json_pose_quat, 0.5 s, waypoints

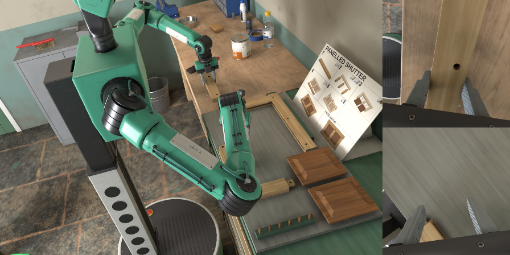R 447 -83 984, 16 31 -94, 88 -47 0, 62. L 431 381 952, 0 0 -100, 100 0 0, 45. Base. Camera 216 -1058 1870, 4 77 -64, 96 -19 -18
{"right": {"position": [0.447, -0.083, 0.984], "rotation": [0.092, -0.844, -0.508, -0.150], "gripper": 0.062}, "left": {"position": [0.431, 0.381, 0.952], "rotation": [0.001, -0.708, -0.706, -0.001], "gripper": 0.045}, "base": [0.000, 0.000, 0.000]}

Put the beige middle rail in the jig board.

{"right": {"position": [0.377, -0.192, 0.989], "rotation": [0.125, -0.693, -0.700, -0.121]}, "left": {"position": [0.431, 0.381, 0.953], "rotation": [0.003, -0.708, -0.706, -0.002], "gripper": 0.035}}
